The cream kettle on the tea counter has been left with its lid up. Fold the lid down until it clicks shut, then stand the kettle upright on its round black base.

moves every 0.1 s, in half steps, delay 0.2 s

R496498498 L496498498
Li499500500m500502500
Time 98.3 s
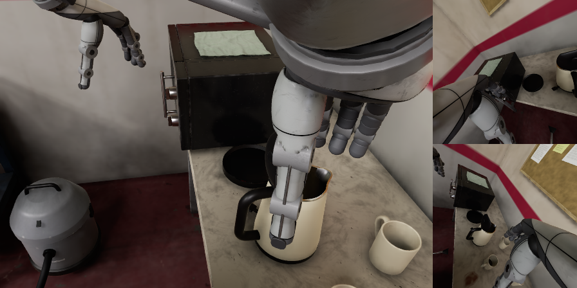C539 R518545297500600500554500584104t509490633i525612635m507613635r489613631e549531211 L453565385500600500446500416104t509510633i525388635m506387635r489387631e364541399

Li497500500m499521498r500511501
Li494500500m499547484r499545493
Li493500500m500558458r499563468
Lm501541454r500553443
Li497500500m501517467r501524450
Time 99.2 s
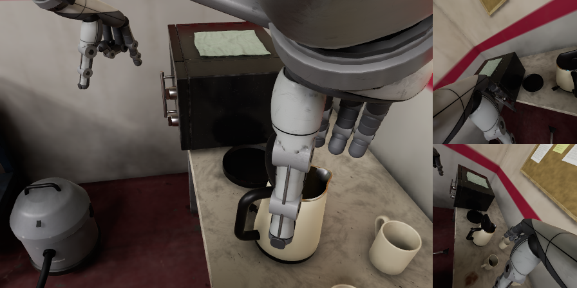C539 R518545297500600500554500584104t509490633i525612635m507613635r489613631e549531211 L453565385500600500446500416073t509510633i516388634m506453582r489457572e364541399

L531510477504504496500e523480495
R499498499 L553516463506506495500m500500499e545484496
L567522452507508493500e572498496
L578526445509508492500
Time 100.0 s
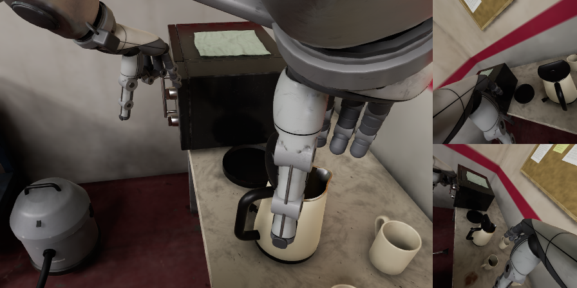C539 R518545297500600500554500584104t509490633i525612635m507613635r489613631e549531211 L477573370507599509439512422073t509510633i516388634m506453580r489457572e388538396

L578526445509510489500
L579526447510510491500
L578526445510508491500
L576526447508510490500e577520465
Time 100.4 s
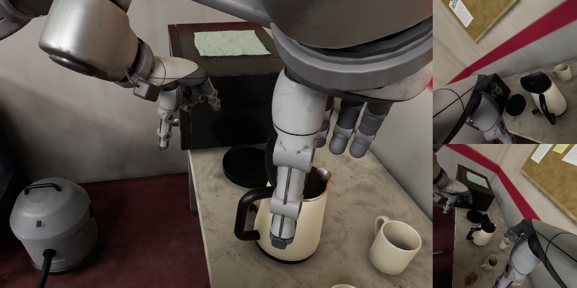C539 R518545297500600500554500584104t509490633i525612635m507613635r489613631e549531211 L494578358514598515434520428073t509510633i516388634m506453580r489457572e406539391

L575524448508510490500e571522465
L563522456508508490500e561518466
L547516465506506492500e545512472
L526508479503504494500e526510484
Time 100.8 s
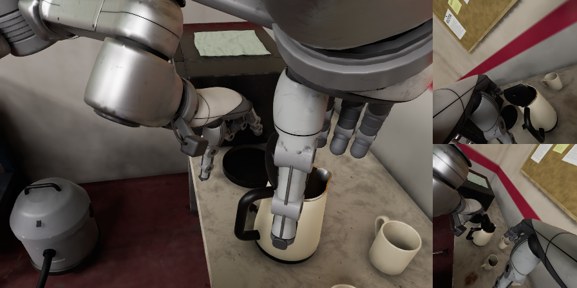C539 R518545297500600500554500584104t509490633i525612635m507613635r489613631e549531211 L512584347521596520431529434073t509510633i516388634m506453580r489457572e421542383

L507502493
hold
hold
hold
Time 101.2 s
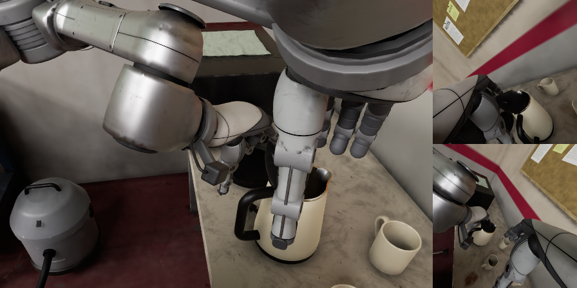C539 R518545297500600500554500584104t509490633i525612635m507613635r489613631e549531211 L515585345522595521431531435073t509510633i516388634m506453580r489457572e424543381

hold
hold
L496496498
hold
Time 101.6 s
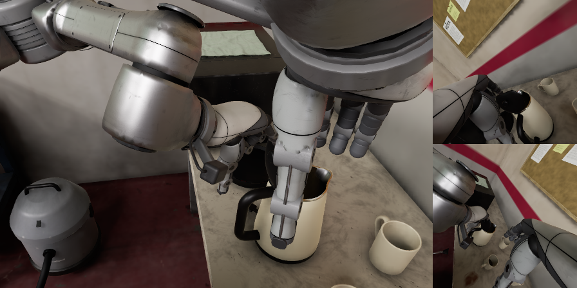C539 R518545297500600500555500584104t509490633i525612635m507613635r489613631e549531211 L515585345523595521431531435073t509510633i516388634m506453580r489457572e424543381

L494496500
hold
L496498498
hold
hold
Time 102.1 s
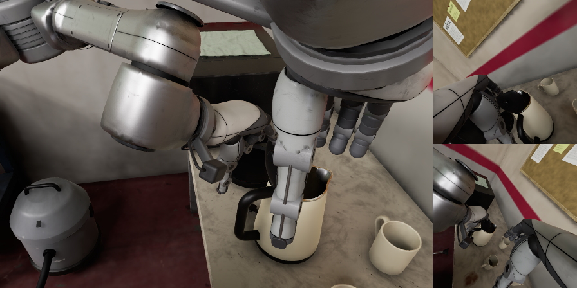C539 R518545297500600500554500584104t509490633i525612635m507613635r489613631e549531211 L515585345523595521431531435073t509510633i516388634m506453580r489457572e424543381

hold
L504522502
L515546505
L535554511
L550550516
L561544520
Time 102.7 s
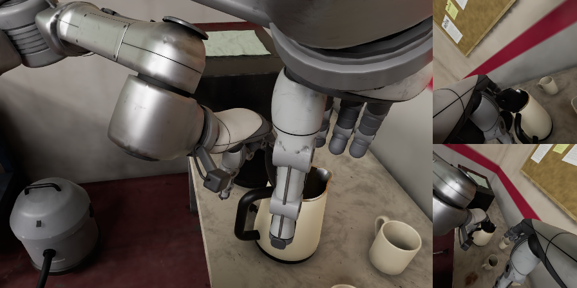C539 R518545297500600500554500584104t509490633i525612635m507613635r489613631e549531211 L517591346522595521431531435073t509510633i516388634m506453580r489457572e426547380

L564540523501500499500
L561542523e528540480
L553552519e528546480
L536558513e519544485
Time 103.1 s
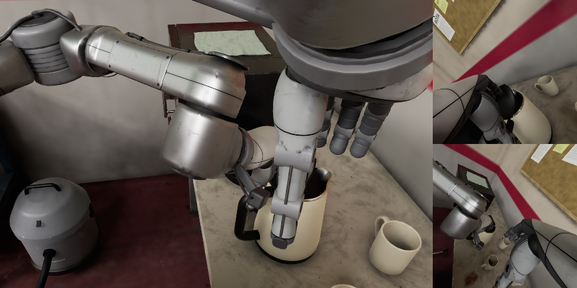C539 R518545297500600500555500584104t509490633i525612635m507613635r489613631e549531211 L531601351522595521431530435073t509510633i516388634m506453580r489457572e433554376

L521554508e515542489
L507544502
L499534496
L492526494
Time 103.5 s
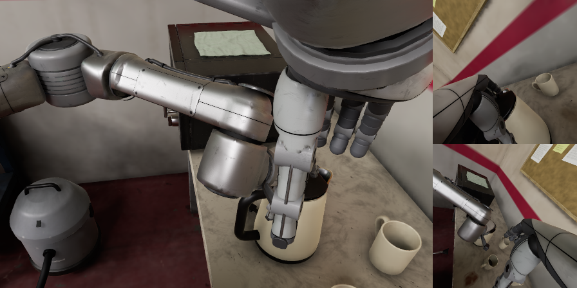C539 R518545297500600500554500584104t509490633i525612635m507613635r489613631e549531212 L538613353522595521431530435073t509510633i516388634m506453580r489457572e436562374

L490526492
L490528492
L490530495i501508503
L493526498i501512505
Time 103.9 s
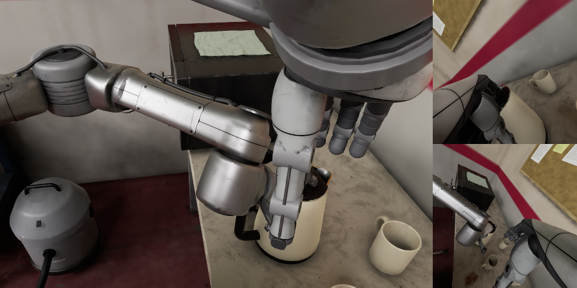C539 R518545297500600500554500584104t509490633i525612635m507613635r489613631e549531211 L537619352524594522431533435078t509510633i515379630m506453580r489457572e436565374

Li502517507
Li502521508
Li502523509
L497512503493502507500t500496501i501520508
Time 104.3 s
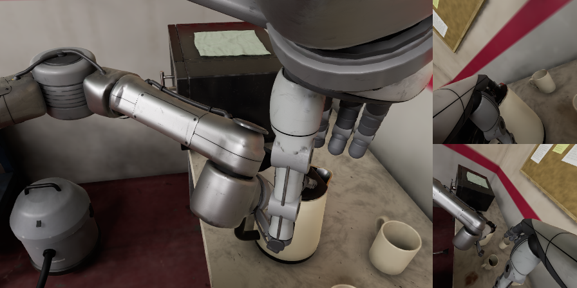C539 R518545297500600500554500584104t509490633i525612635m507613635r489613631e549531211 L537620351526594524432535436080t509510633i515375629m506453580r489457572e436566374

L494488508489508502500t501493501i501518507
L489464518485514498500t502490501i501519506
L476456530481522491500t502490500i500518504
L459458535481526482500t501491500i499511501
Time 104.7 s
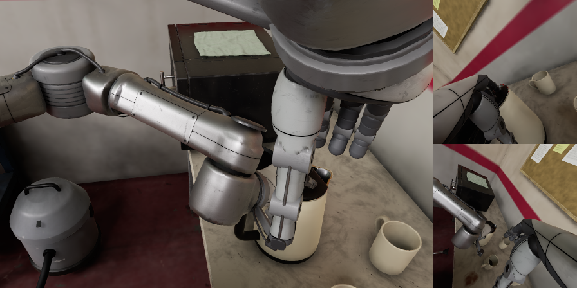C539 R519546297500600500554500584104t509490633i525612635m507613635r489613631e549531212 L537617353529594519429534438065t510503634i517389635m506453580r489457572e432564378

L447468540483526478500t502491500i500505499e398528569
L443480541484526477500t501491500i500505499
L441490543484526477500t501496500i500508500
L441494543486526475500t501497500i500509500
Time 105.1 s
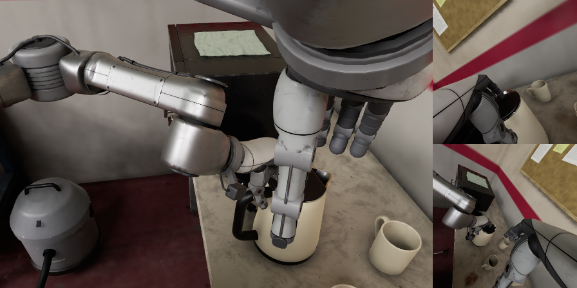C539 R518545297500600500554500584104t509490633i525612635m507613635r489613631e549531211 L530611360542591503424537446049t511493634i516401636m506453580r489457572e411568392

L443496541486526475500t500498500i500503500
L440496541486526475500i500503500
L440496541484526474500t500497500i500503500r500500499
L441496543484526474500t500484498i501516498m500500497r500499497
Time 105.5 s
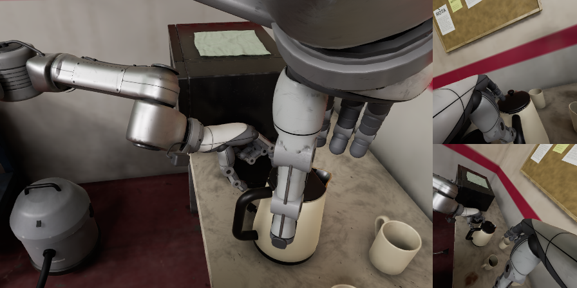C539 R518545297500600500554500584104t509490633i525612635m507613635r489613631e549531211 L519609368556582486422546457041t512488634i516410636m506453580r489457572e388574400

L444496543486526472500t500501500i500500499m501500500r500499500
L446496541486526475500t500503500i500496500m500500501r500500501
L453502538484528477500m500500502
L462508529484530479500
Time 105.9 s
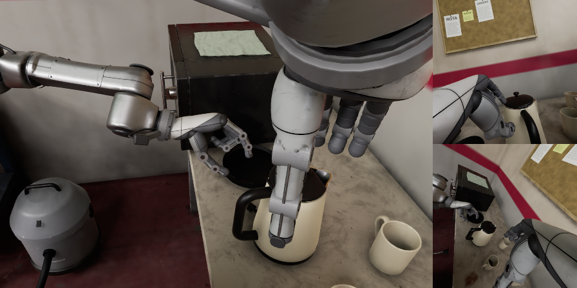C539 R518545297500600500554500584104t509490633i525612635m507613635r489613631e549531211 L507609376566566464425557467035t513485634i516414635m507453580r489456571e373568402

L474520519484532485500t500501500
L488528508483532491500
L503538494483532496500
L515544484483534499500
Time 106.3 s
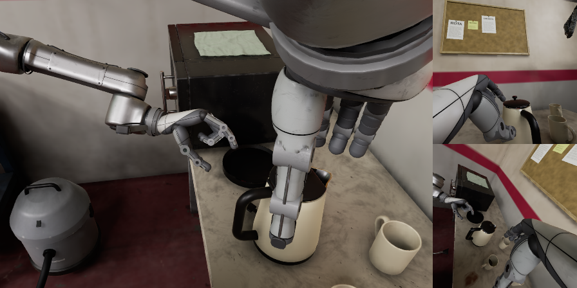C539 R518545297500600500554500584104t509490633i525612635m507613635r489613631e549531211 L501611380564554445426563475038t512487634i516412636m507453580r489457571e377562402

L525548477483534502500
L530552473484532504500
L531554472486532505500e609546462
L531552472486532505500e617548450
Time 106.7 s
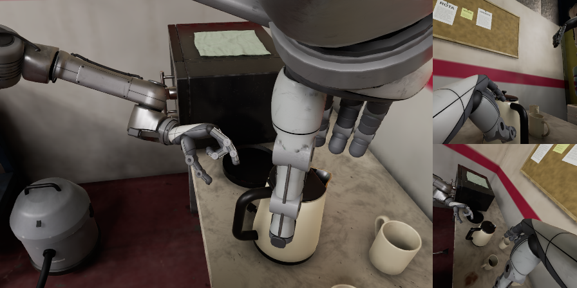C539 R518545297500600500554500584104t509490633i525612635m507613635r489613631e549531211 L505620376548546425421560487039t512487634i516412636m507453580r489457571e395569398

L527542473489526502500e603554449
L518534478490520501500e576554452
L506516489494512500500e547536468
L499504496
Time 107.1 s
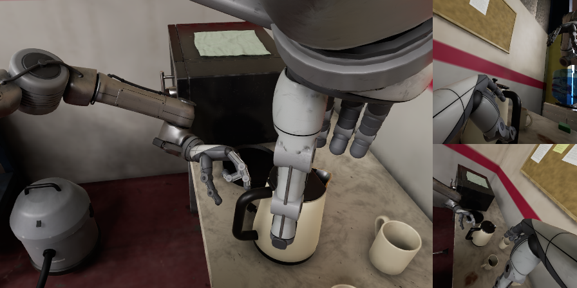C539 R519545297500600500555500584104t509490633i525612635m507613635r489613631e549531211 L511631370527538412418557499039t512487634i516412636m507453580r489457571e415579389

hold
hold
L499504482500502500500i500501500
L503512465500504500500t501497500i500505500
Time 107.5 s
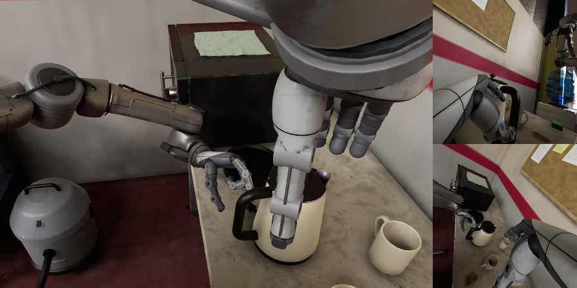C539 R518545297500600500554500584104t509490633i525612635m507613635r489613631e549531211 L511632369526537411418557500039t512487634i516412636m507453580r489457571e417581387

L506518454
L506516454500502500500i500505500
L505514458t501498500i500505500
L503512468i500505500
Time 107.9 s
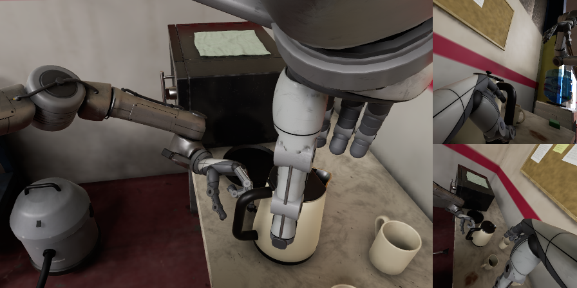C539 R518545297500600500555500584104t509490633i525612635m507613635r489613631e549531211 L513636361523537410418557502034t513485634i516416636m507453580r489457571e419582386

L501506480t501498500i500505500
Lt501497500i500505500
Lt501496500i500505500
Lt501496500i500505500
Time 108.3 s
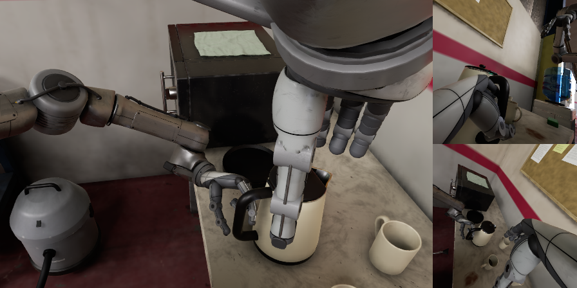C539 R518545297500600500554500584104t509490633i525612635m507613635r489613631e549531211 L514638357523537410418557502029t513483634i517422636m507453580r489457571e419583385

Lt501496500i500506500
Lt501496500i500506500
Lt501496500i500500499
Lt501496500
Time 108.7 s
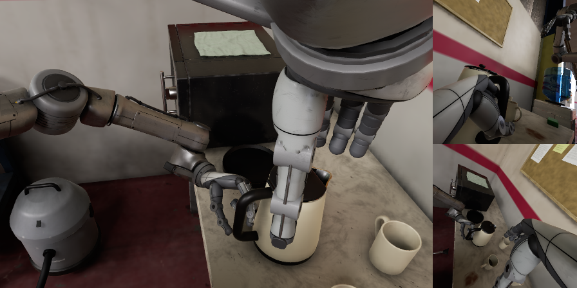C539 R518545297500600500554500584104t509490633i525612635m507613635r489613631e549531211 L514638357523537410418557502021t514477634i517427636m507453580r489457571e419583385

Lt501496500
Lt500496500i499498500
Lt500496500i499498500
Lt501496500
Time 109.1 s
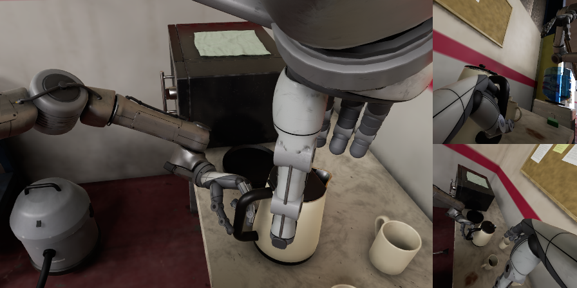C539 R518545297500600500554500584104t509490633i525612635m507613635r489613631e549531211 L514638357523537410418557502016t515471634i516426635m507453580r489457571e419583385

Lt501496500i500498500
Lt501497500
Lt500497500
Lt501497500i500498500
hold
Lt501497500
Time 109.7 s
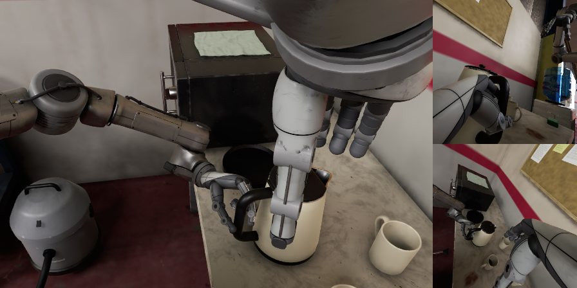C539 R518545297500600500554500584104t509490633i525612635m507613635r489613631e549531211 L514638357523537410418557502011t516465634i517422635m507453580r489457571e419583385

Li500499500
Li500499500
Lt500497499i500504500
Lt501485495i502517497m500500497r500500498
Lt503471487i504531490r500500497
Lt504463481i505535484m500500496r500500497
Lt504465482i505529487m500500497r500500497
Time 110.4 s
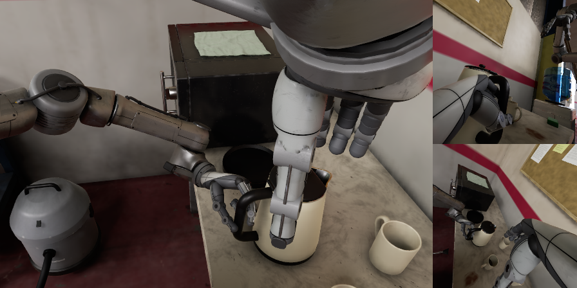C539 R518545297500600500554500584104t509490633i525612635m507613635r489613631e549531211 L514638356523537410418557502001t517460633i518432633m507453578r489456570e419583385

Lt504465482m500500497r500500497
Lt504466482i504524491m500500497r500500497
Lt504466482m500500497r500499497
L496490498t504466481m500500497r500499497
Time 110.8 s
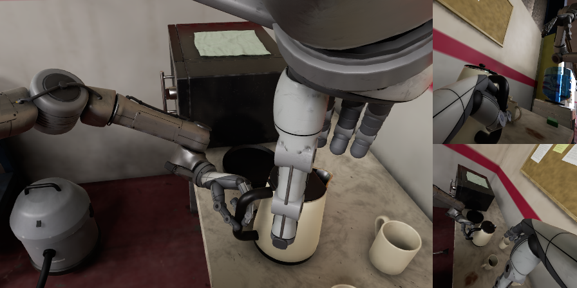C539 R518545297500600500554500584104t509490633i525612635m507613635r489613631e549531211 L514638356523538410417556502000t518457632i518436631m507453574r489456566e420582385

L496476498t504467482i505526489m500500497r500499497
L497456503t504466481m500500497r500499497
L495434510502496496500t504466481m500499497
L493430520502490493500t504466482i505525490r500499498
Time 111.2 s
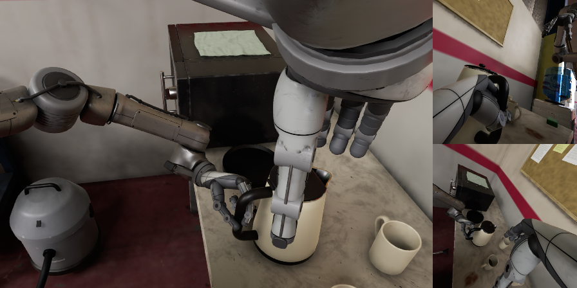C539 R519545298500600500554500584104t509490633i525612635m507613635r489613631e549531211 L514635357522537410416555502000t517458632i517436631m507453570r489455562e419579386

L493428536503484492500t504466482r500499499
L492448553505478490500t504466482m500499499
L493468566505472490500t504465481r500499500
L491484573505468490500t504466481
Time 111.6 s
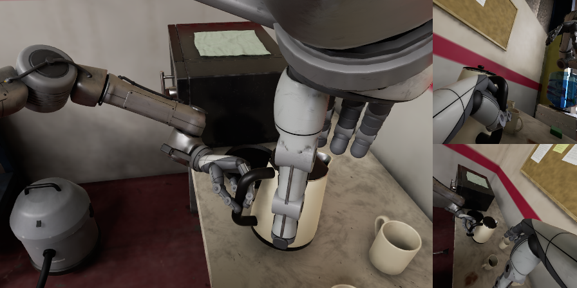C539 R518545297500600500554500584104t509490633i525612635m507613635r489613631e549531211 L514623362529537412416553494000t517458632i517435632m507452568r489454560e411569392

L490490575506466492500t504466481
L491492576506466492500t504466481
L491496573508466490500t504466481
L491498570508468490500t504466481
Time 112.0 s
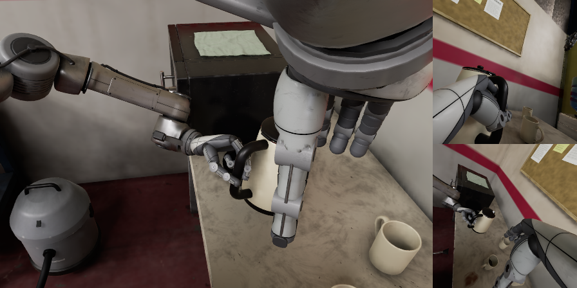C539 R519545298500600500554500584104t509490633i525612635m507613635r489613631e549531211 L513622378549537421419553475000t517458632i517435632m507451568r489453560e402569396

L493500569508468490500t504466482
L494502565507470493500t504466482
L493502555507474493500t504465481
L493500539510480493500t503465481
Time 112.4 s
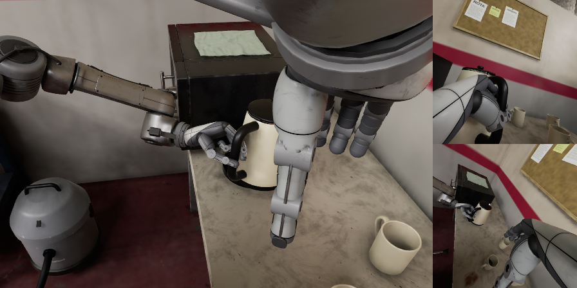C539 R518545298500600500554500584104t509490633i525612635m507613635r489613631e549531211 L514624396568537436428553455000t517458632i517436632m507451568r489453560e394573398

L495498527510486493500t503465481
L495494515510492493500t503465481
Lt503465481
L496490498509500495500t503465481
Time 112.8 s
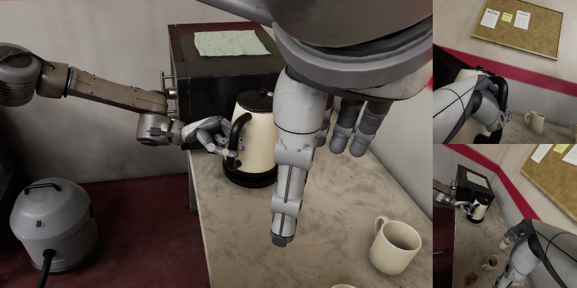C539 R518545298500600500554500584104t509490633i525612635m507613635r489613631e549531211 L513625403574537444434553447000t517458632i517435632m507451568r489453560e391576399

L496490498512500492500t503465481
L496490498513500494500t503465481
L494492500t503465481
L496496498513500494500t503465481
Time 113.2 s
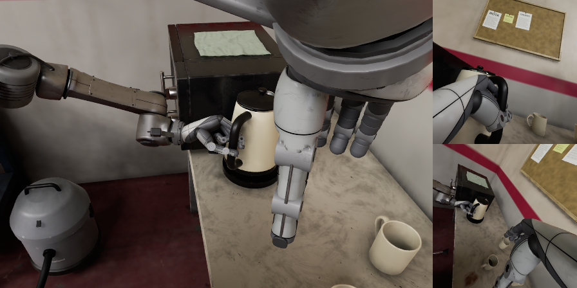C539 R518545298500600500554500584104t509490633i525612635m507613635r489613631e549531211 L514625404575537445435555448000t517458632i517436632m507451568r489453560e391577399

L496504498515500492500t503465481
L499512499515500492500t503465481i505525490
L499516499513500491500t503465481
L497516497512500492500t503465481
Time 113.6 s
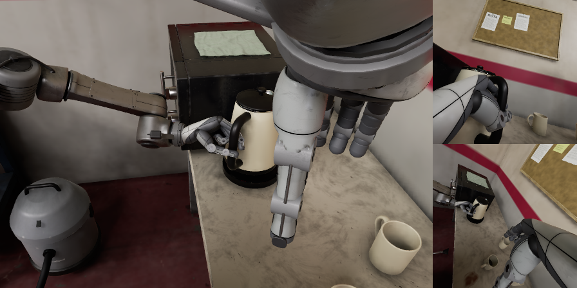C539 R518545298500600500554500584104t509490633i525612635m507613635r489613631e549531211 L514628404576537446436557449000t517458632i517435632m507451568r489453560e392579398

L496512498t503465481
L496508498512500495500t503465481
L494506500513500494500t503465481
L496502498513500494500t503465481
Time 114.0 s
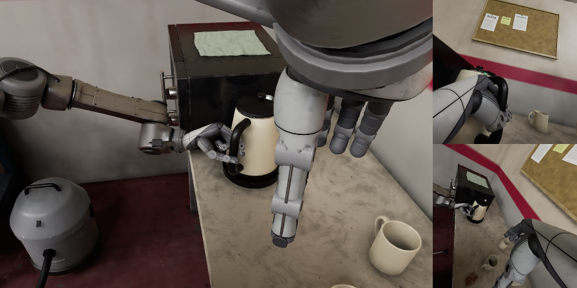C539 R518545298500600500554500584104t509490633i525612635m507613635r489613631e549531211 L514632404576537447436559450000t517458632i517435632m507451568r489453560e393583397

Lt503465481
Lt503465481
Lt503465481
Lt503465480
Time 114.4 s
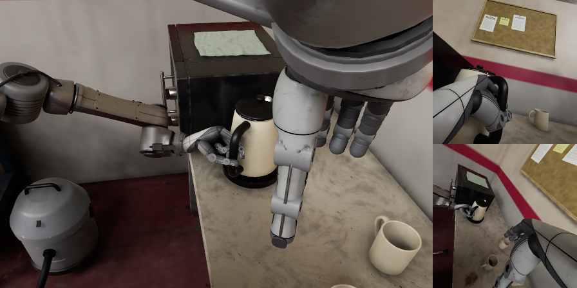C539 R518545297500600500554500584104t509490633i525612635m507613635r489613631e549531211 L514634404577537447437560451000t517458632i517435632m507451568r489453560e394585397

L496498498500500500500t501481492i503513496
L496500498t500501500i500501500
Li500499500
L496502498t500501500
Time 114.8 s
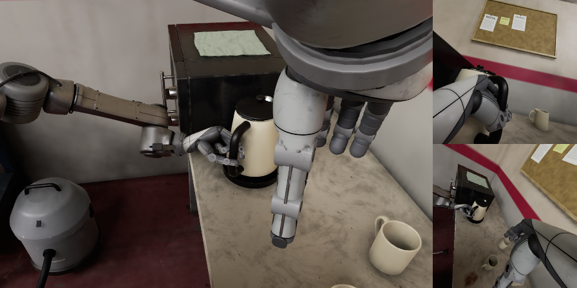C539 R518545297500600500554500584104t509490633i525612635m507613635r489613631e549531211 L514634404576536446436558449000t517458632i517435632m507451568r489453560e394584397

L496504498i500501500
Lt500501500i500501500
L496504498t499507500i500497500m500500501
Lt497519502i500489502m500501506r500502505
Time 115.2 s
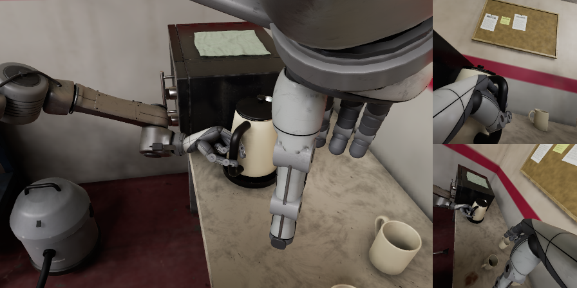C539 R518545297500600500554500584104t509490633i525612635m507613635r489613631e549531211 L514634404576537447437560450001t517458632i517431633m507451568r489453560e394585397

L490500501t495527502i500481503
L480492510t496522502i500476502m500500506r500501506
L462482521t498514500i500484500m500500506r500501506
L446472533t499507500m500501506r500501505e468468513
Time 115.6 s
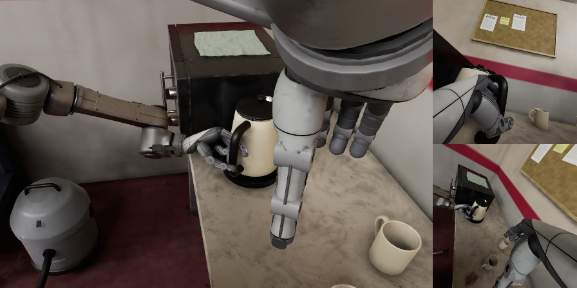C539 R518545297500600500554500584104t509490633i525612635m507613635r489613631e549531211 L513634404576537447437560451030t514480634i516415635m507452573r489455565e393585397

L433462537i500499500r500501504
L429454529i500502500
L427448515m500500501
L429442505i500503500
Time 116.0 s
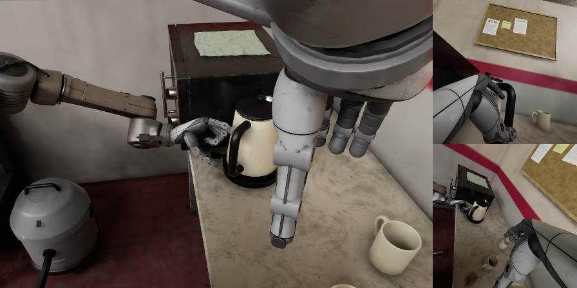C539 R518545297500600500554500584104t509490633i525612635m507613635r489613631e549531211 L500627411577537448437560451045t512490634i516404635m507453579r489456571e383577401

L435446497i500503500
L446454495
L465468497
L483484499
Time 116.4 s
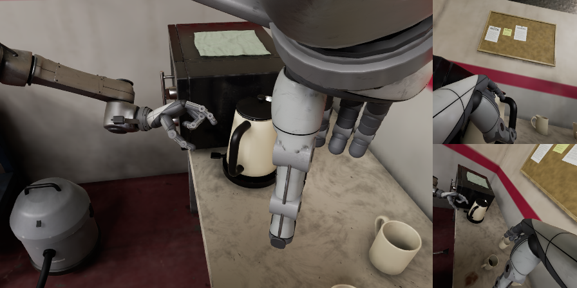C539 R518545297500600500554500584104t509490633i525612635m507613635r489613631e549531211 L487616412577537448437560451043t512490634i516408635m507453580r489456571e368567402

hold
hold
hold
hold
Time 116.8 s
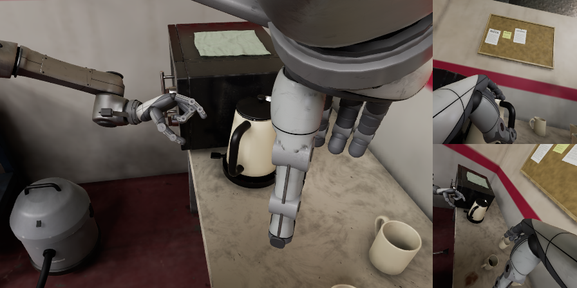C539 R518545298500600500554500584104t509490633i525612635m507613635r489613631e549531211 L485615412577537447437560451043t512490634i516408635m507453580r489456571e366565403

hold
hold
hold
hold
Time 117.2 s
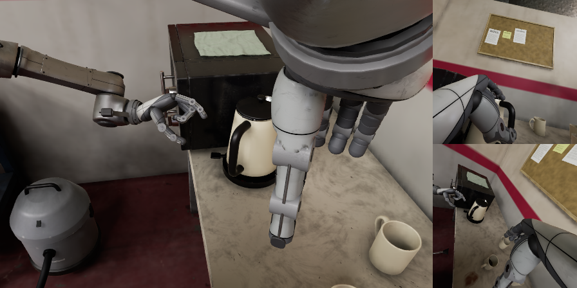C539 R518545297500600500554500584104t509490633i525612635m507613635r489613631e549531211 L485615412577537447437560451043t512490634i516408635m507453580r489456571e367565403

hold
hold
hold
hold
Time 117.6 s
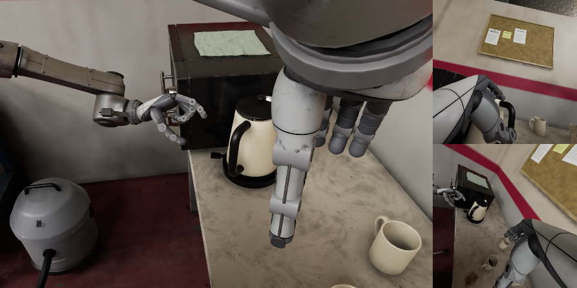C539 R518545297500600500554500584104t509490633i525612635m507613635r489613631e549531211 L485615412576537447437560451043t512490634i516408635m507453580r489456571e367565403

hold
hold
hold
hold
